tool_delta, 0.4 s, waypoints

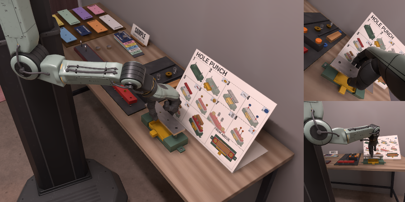R 37 841 911, 2 100 -4, 84 0 55, 43, tips 20 25 149, 31 87 150, 8 87 150, -14 52 67. Base. Camera 921, 0 65 76, 100 0 0

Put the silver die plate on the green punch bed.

R500500504500499500485t504541486i498478494m499479493r500500500 B500500500
